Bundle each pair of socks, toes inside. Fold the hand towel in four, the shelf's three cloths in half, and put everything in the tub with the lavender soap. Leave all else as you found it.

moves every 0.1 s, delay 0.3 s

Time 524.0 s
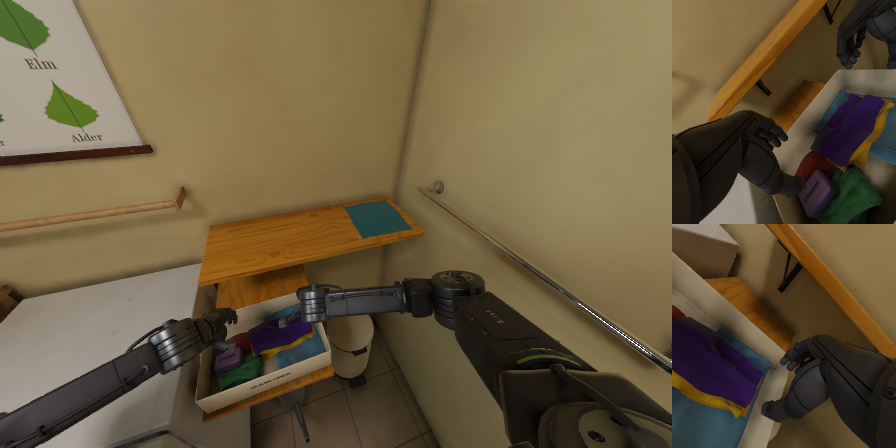C536 R479651351498600507466493594054t513506604i518572605m503573605r489573602l477575592e562593317 L433643328500600508509508401052t513493605i518428605m503428605r489428602l476426592e387587243 E480535

R521445513497498499500
R522450515497497499500
R524458517497497499500
R526466519497498499500
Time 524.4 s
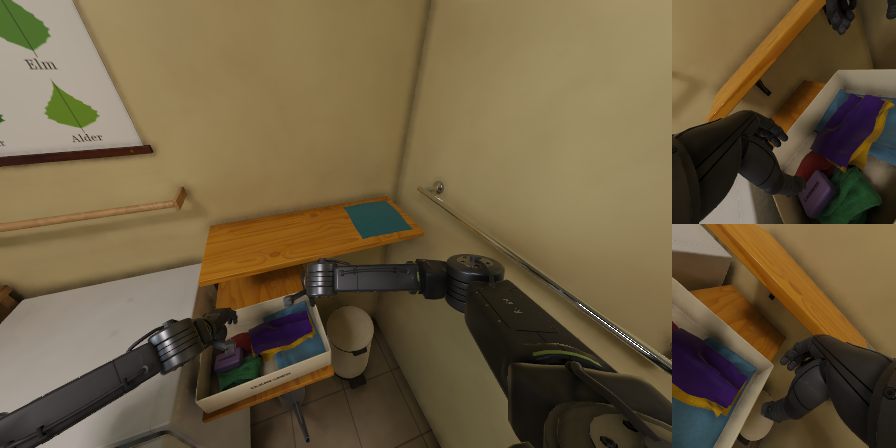C536 R484632354499600503463496593055t513506604i518573605m503573605r489573602l477575592e569582320 L433643328500600508509508401052t513493605i518428605m503428605r489428602l476426592e387587243 E480535

R529473523497499499500
R532477529498499499500
R537479536498499499500
R540481542498499499500
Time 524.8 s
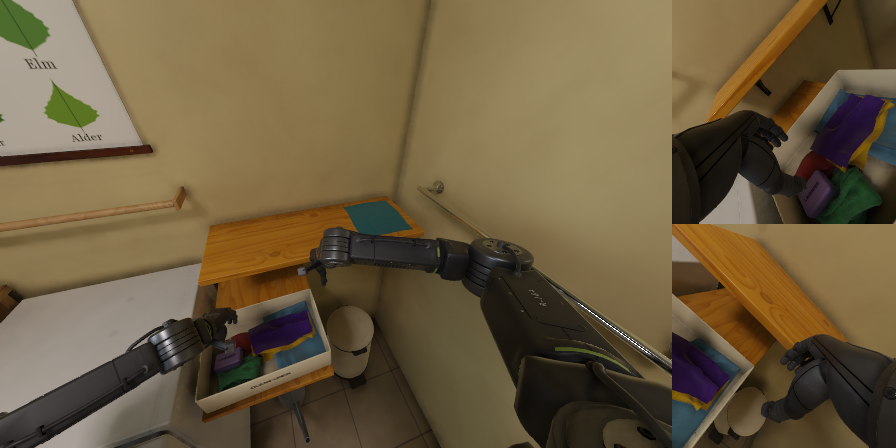C536 R491620360500600500461500592055t513506604i518573605m503573605r489573602l477575592e574576320 L433642328500600508509508401052t513493605i518428605m503428605r489428602l476426592e386587243 E480535

R543483547498499499500e513485497
R543485550498499499500
R543487552499499499500
R540489551499499499500
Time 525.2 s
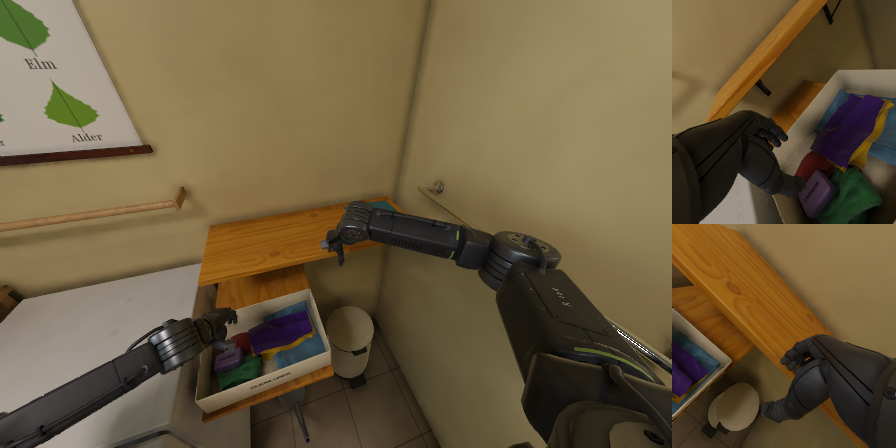C536 R503613372501600497460503592055t513506604i518573605m503573605r489573602l477575592e581571319 L433642328500600508509508401052t513493605i518428605m503428605r489428602l476426592e386587243 E480535

R536491548499499499500
R531494545499499499500
R526499541
R521504538500500499500
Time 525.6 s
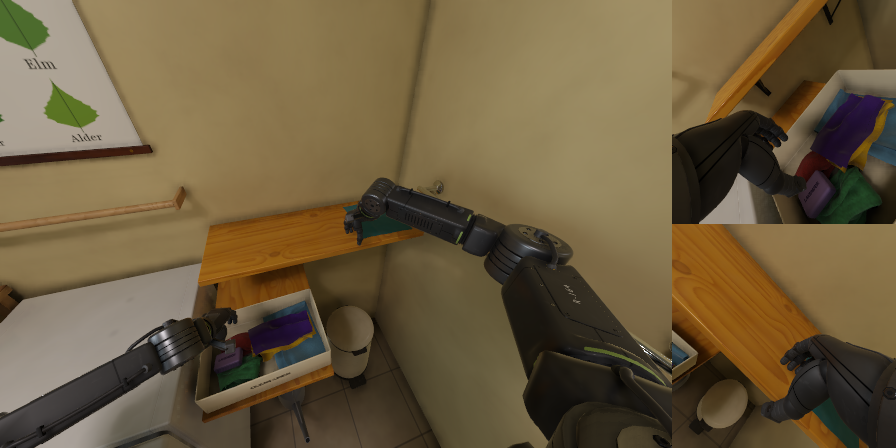C536 R517609389502600495459505591055t513506604i518573605m503573605r489573602l477575592e582567319 L433642328500600508509508401052t513493605i518428605m503428605r489428602l476426592e386587243 E480535

R517510534
R513514531
R509516522
R505516513
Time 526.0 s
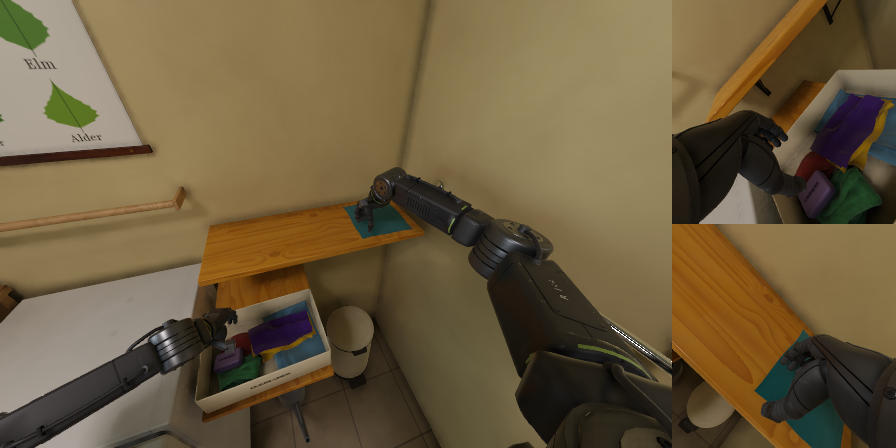C536 R526609404502600493458507590055t513506604i518573605m503573605r489573602l477575592e576567321 L433642327500600508509508401052t513493605i518428605m503428605r489428602l476426592e386587243 E480535

R502515504
R501513500
R500512498
R500511498
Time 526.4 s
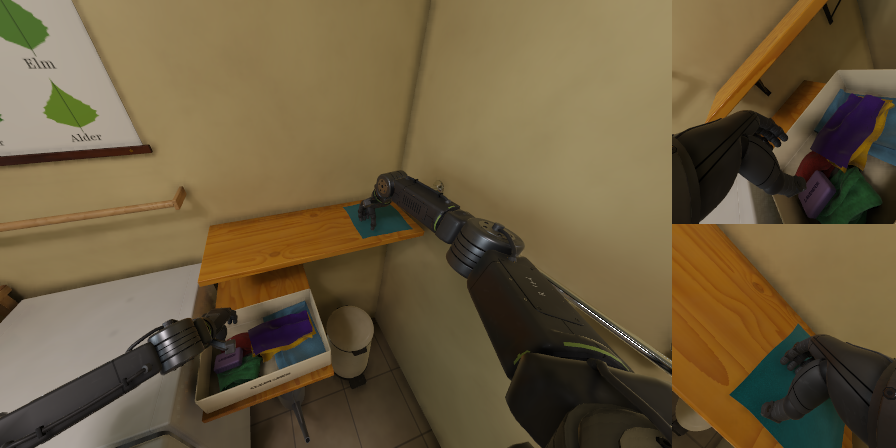C536 R530615411502600493458507590055t513506604i518573605m503573605r489573602l477575592e568568324 L433642327500600508509508401052t513493605i518428605m503428605r489428602l476426592e386587243 E480535

hold
hold
R500501498
hold
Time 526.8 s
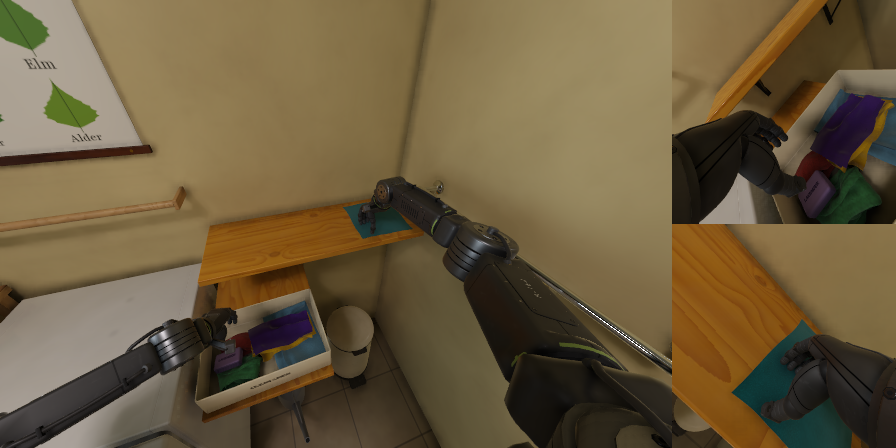C536 R530619411503600494458507591055t513506604i518573605m503573605r489573602l477575592e566570324 L433642327500600508509508401052t513493605i518428605m503428605r489428602l476426592e386587243 E480535

hold
R493501496m500501500
R486501493
R480501491i500501500
R479501490m501501501
R479501490e494498502
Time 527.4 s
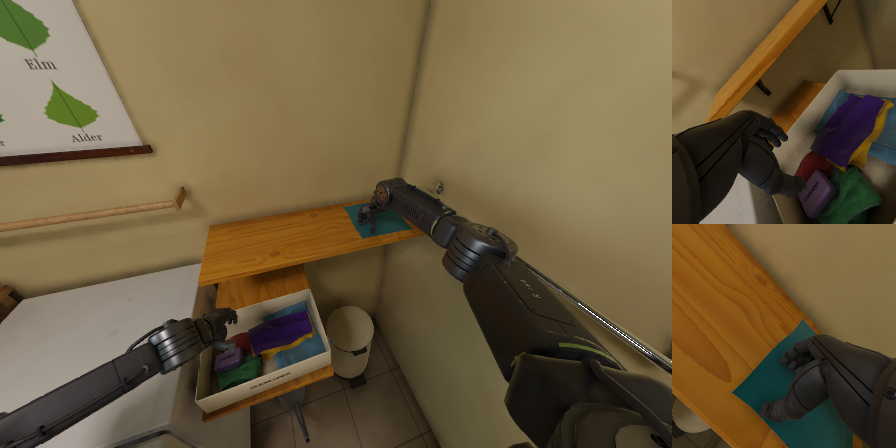C536 R529619412503600494458506591055t513506604i518573605m503573605r489573602l477575592e566570324 L433642328500600508509508401052t513493605i518428605m503428605r489428602l476426592e386587243 E480535

R479501490
R478501490
R478501490
R478501490
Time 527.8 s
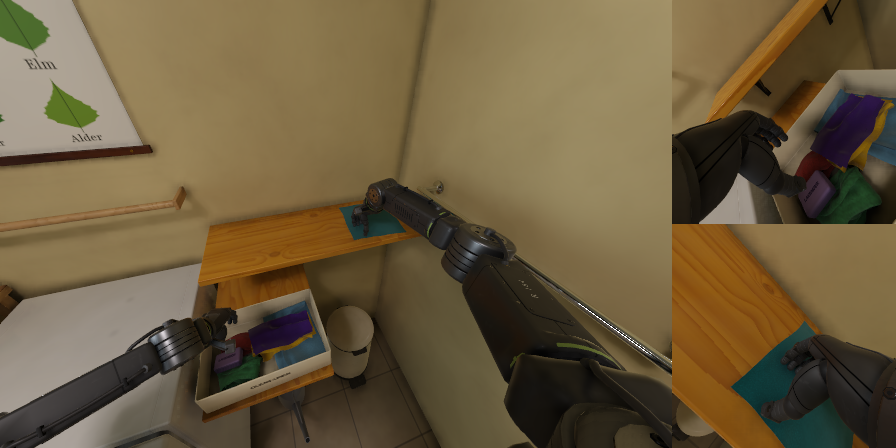C536 R523619409503600494458506591055t513506604i517574605m503573605r489573602l477575592e566570324 L433642328500600508509508401052t513493605i518428605m503428605r489428602l476426592e386587243 E480535

R478501490
R478501490i501499500
R479501490
R479501491
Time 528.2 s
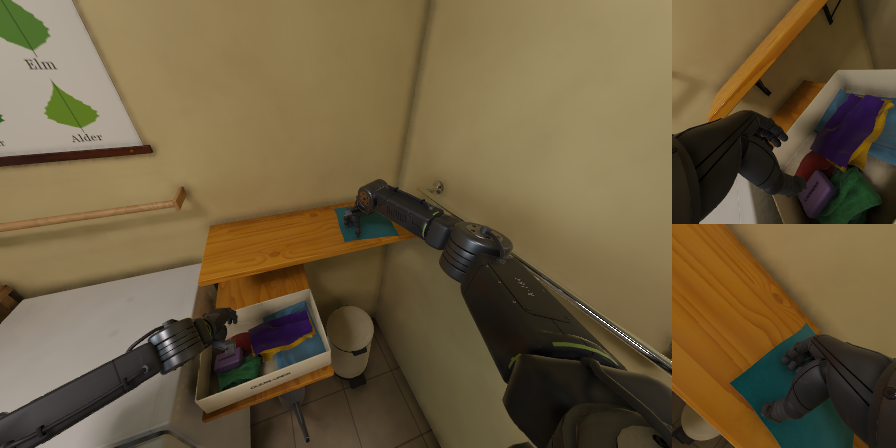C536 R516619407503600494458506591055t513506604i517574605m504573605r489573602l477575592e564570325 L433643328500600508509508401052t513493605i518428605m503428605r489428602l476426592e386587243 E480535

R478501490m500502500
R478501490i499500500
R480501491
R486501493
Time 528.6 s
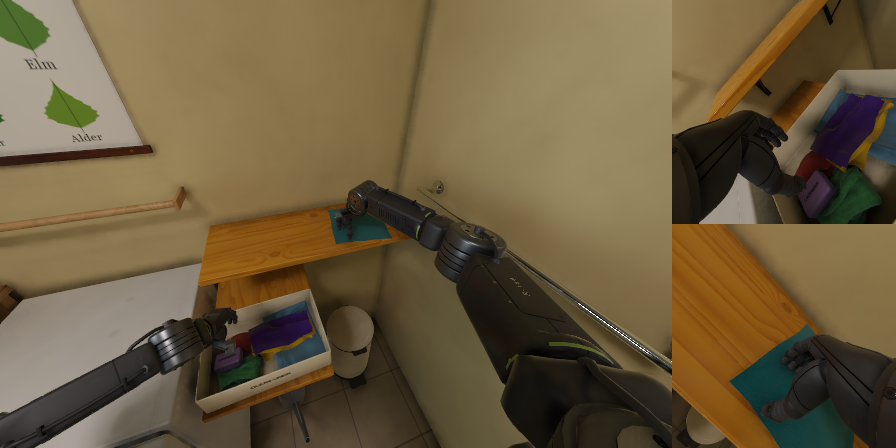C536 R509619404503600494458506591055t513506604i518573605m504573605r489573602l477575592e562570325 L433643328500600508509508401052t513493605i518428605m503428605r489428602l476426592e386587243 E480535

R492501495m500501501
hold
hold
hold
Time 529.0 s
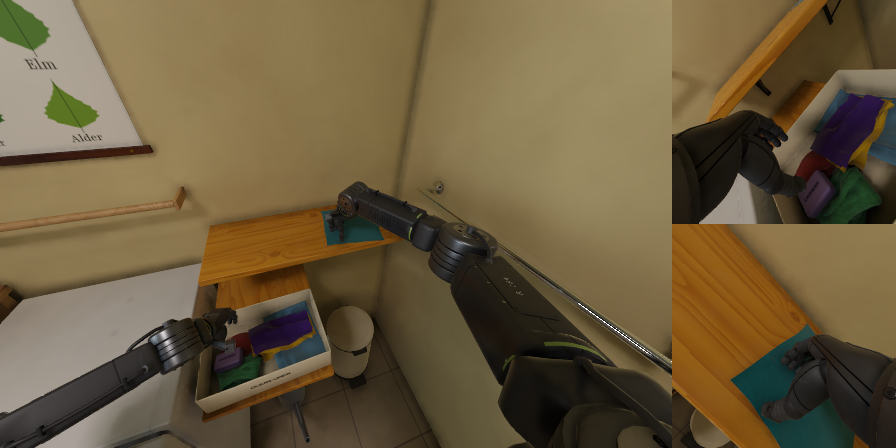C536 R502619402503600494458506591055t513506604i517573605m503574605r489573602l477575592e559571325 L433643328500600509509508401052t513493605i518428605m503428605r489428602l476426592e386587243 E480535

R498501498498500502500m501500501
R496501497497499505500
R493501496497499505500
R492502495497498505500
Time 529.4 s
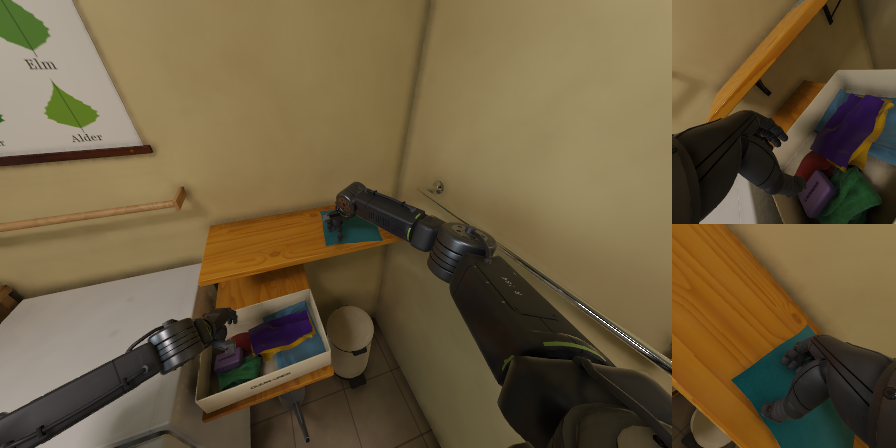C536 R502619402503600494458506591056t513506604i517573605m503574605r489573602l477575592e559571325 L433642328500600509509508401052t513493605i518428605m503428605r489428602l476426592e386587243 E480535

R490502494498497503500
R488502494498497501500
R486502493499496500500
R484502492499496500500m500501500
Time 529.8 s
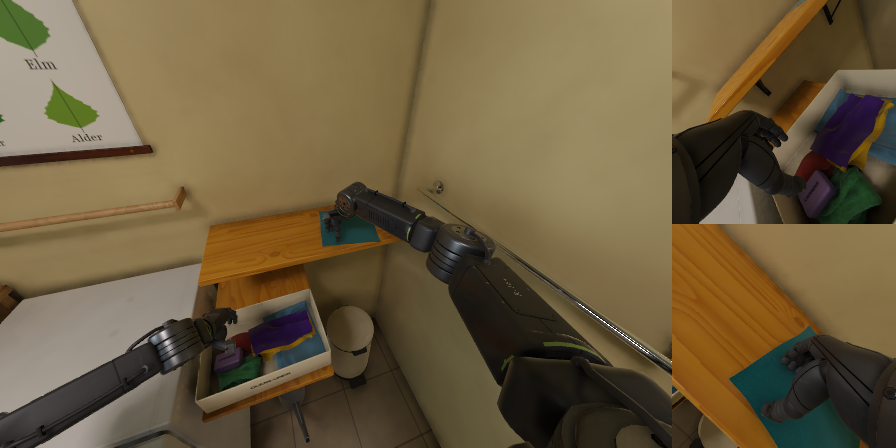C536 R499619401497600492457506590055t513506604i517573605m503573605r489573602l477575592e558571325 L433642328500600509509509401052t513493605i518428605m503428605r489428602l476426592e386587243 E480535

R483502491499496500500
R482502491499496500500
R480502491499496500500
R478501490499496500500m501502501e484498501
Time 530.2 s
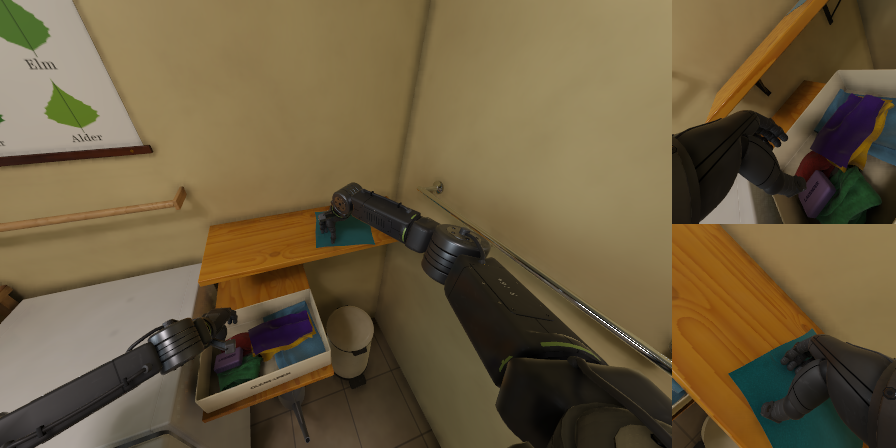C536 R495619399497600491453506588055t513506604i517573605m503573605r489573602l477575592e557572325 L433643328500600508509508401052t513493605i518428605m503428605r489428602l476426592e386587243 E480535

R477501489499496500500e484498501
R475501488499496500500e483499500
R474502488499495500500e481500500
R472502488499495500500m500502501
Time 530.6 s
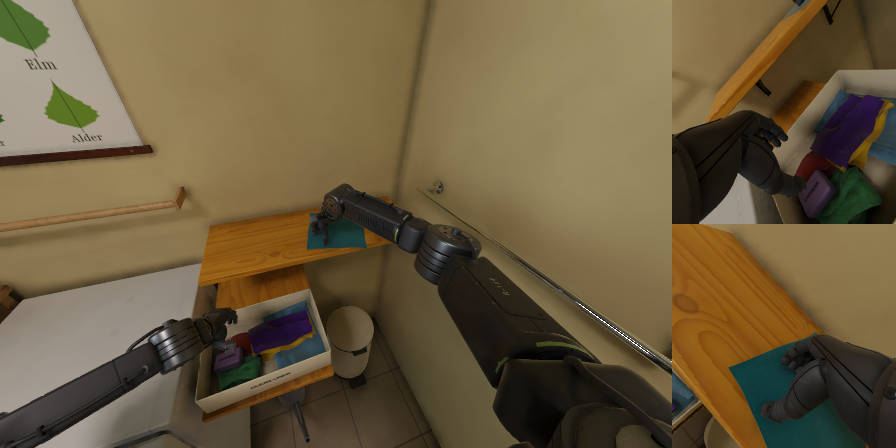C536 R488619397497600491449506586055t513506604i517573605m503573605r489573602l477575592e553572326 L433642328500600509509509401052t513493605i518428605m503428605r489428602l476426592e386587243 E480535

R470502487500496500500
R470502487500496500500
R479502489
R488502493m501503501
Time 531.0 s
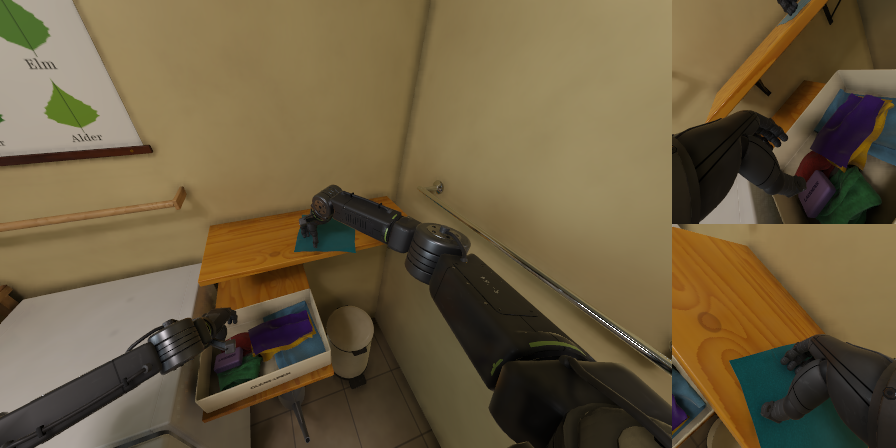C536 R478619393498600491444506583055t513506604i517573605m503573605r489573602l477575592e546571326 L433642328500600509509509401052t513493605i518428605m503428605r489428602l476426592e386587243 E480535

hold
hold
hold
R501495498499500499500 L502493501t500501500
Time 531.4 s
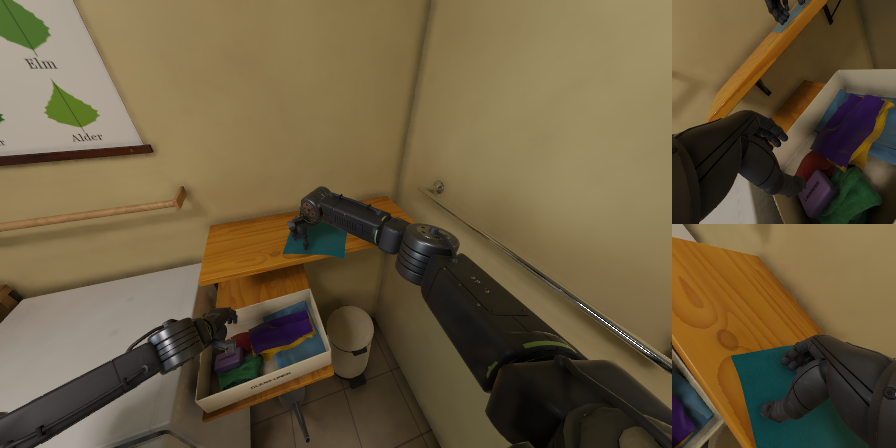C536 R473619391498600491443506582055t513506604i517573605m503573605r489573602l477575592e544571326 L433642328500600509509509401052t513493605i518428605m503428605r489428602l476426592e387587243 E480535

R502489497500500498500 L503485503499500500500i500499500m500499500r500499500l500499500
R504485497501500497500 L506476505498501500500
R509485496502500497500m499499499 L508470507497500500500t500501500i500499500r500499500
R518486494m499498499 L513462511497500500500m500499500
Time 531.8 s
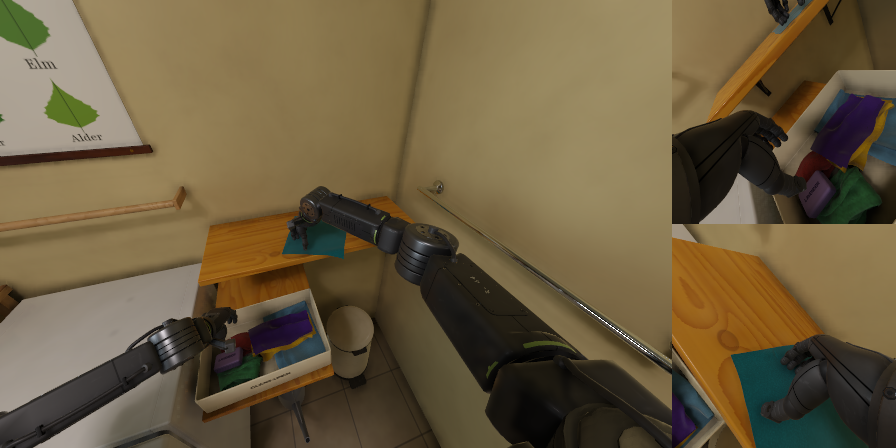C536 R473618391498600491443506582056t513506604i517573605m504575606r489573602l477575592e543571325 L433641328500600509509509401052t513493605i518428605m503428605r489428602l476426592e387587243 E480535

R528489492501500498500 L518456517497500500500t500501500i500499500r500499500e509481529
R537492489501500498500 L524452522496500500500
R542494488 L528452527496500500500
R541496487 L530459530496500500500e523474543
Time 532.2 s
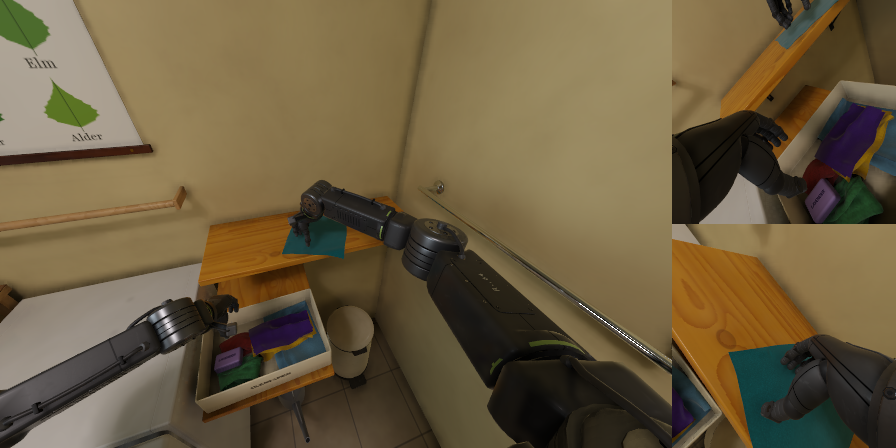C536 R476614390501600493443506582055t513506604i517573605m503574605r489573602l477575592e547569326 L436631331500600505509505401054t513494605i518427605m503427605r489427602l476425592e387583247 E480535

R537497488500500499500 L531468533496500499500e526467544
R532498489 L532477540496500500500e533467545
R528499490500500499500 L534482547497500500500e543476546
R525499491 L536485553497500500500e553484546
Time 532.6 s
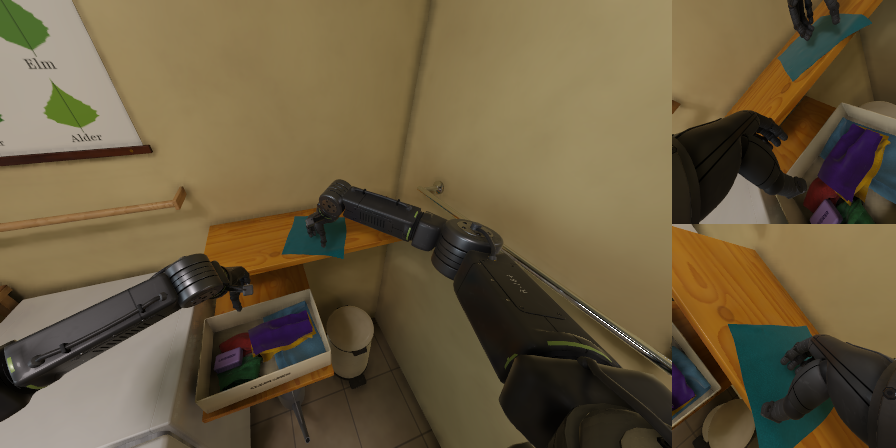C536 R489612386503600494443506582055t513506604i517573605m503574605r489573602l477575592e561569325 L444617340500600501509501400055t513494605i518427605m503427605r489426602l476425592e392576259 E480535

R523500491 L537489556e560490543
R520499492 L534491555498500499500e564492539
R517499492 L529494551498500499500
R513501493 L522501543
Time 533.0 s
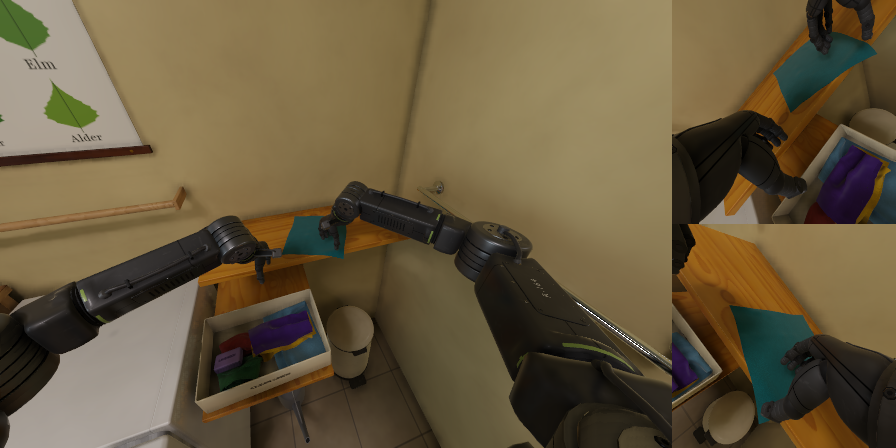C536 R498612383504600495443507582055t513506604i517573605m503574605r489573602l477575592e571569323 L456611356500600495509495401055t513494605i518427605m503427605r489426602l476425592e405567275 E480535

R509504493 L515508535500500500500
R506508495 L509516525
R503511496 L504520517
R501513497 L501521509
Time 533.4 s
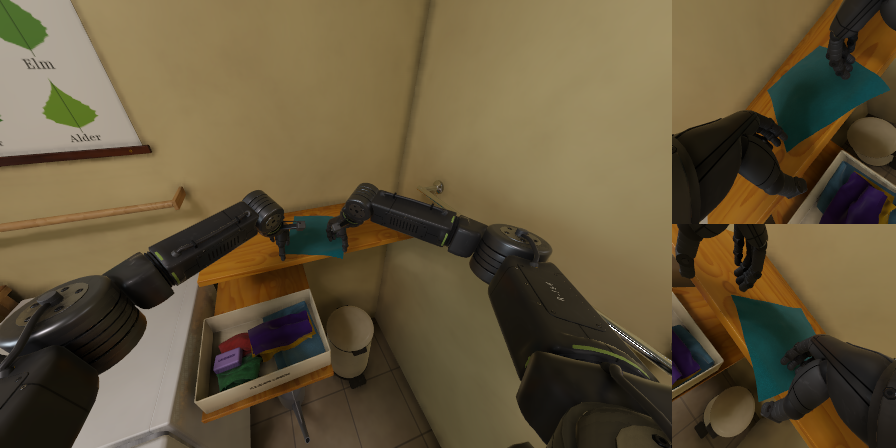C536 R504612381504600494443507582055t513506604i517573605m503574605r489573602l477575592e577569320 L465609372501600492509492401055t513494605i518427605m503427605r489426602l476425592e425564286 E480535

R500512498 L499518503
R499511498e497502501 L499514499
R499510498 L499510498
L499506498
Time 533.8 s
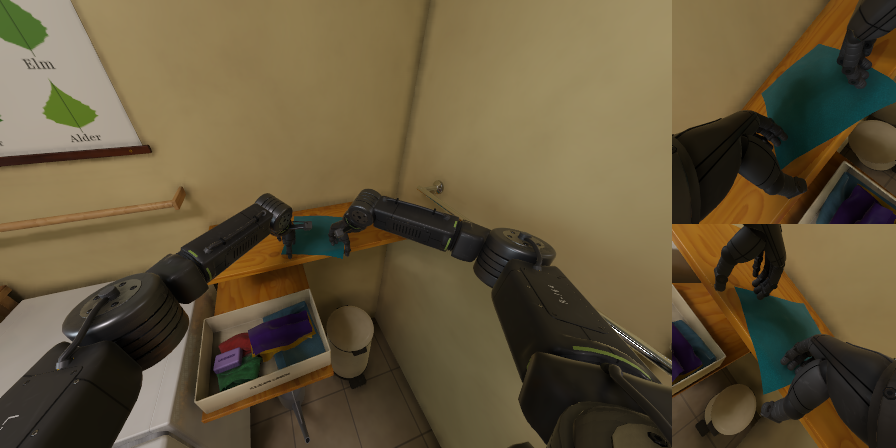C536 R505617380504600494443507582055t513506604i517573605m503574605r489573602l477575592e578570319 L467616379501600492509492401055t513494605i518427605m503427605r489426602l476425592e439567289 E480535

R500503498
hold
hold
Ri501500500
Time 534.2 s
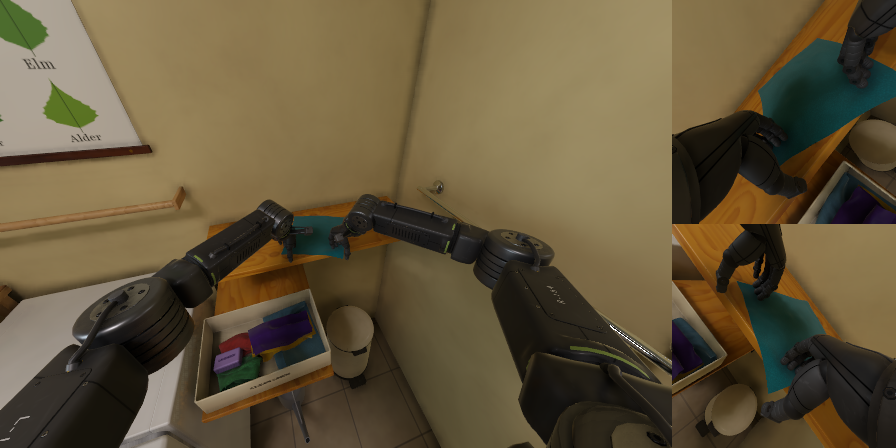C536 R505619380504600494443507582055t513506604i517573605m503574605r489573602l477575592e579571320 L467619379501600493509493401055t513494605i518427605m503427605r489426602l476425592e439568289 E480535

hold
R497501500m500499501 L497500497
R492501503 L492500495
R486501505 L488500493
R483501505 L485500493m500499501
R482501505 L483500493
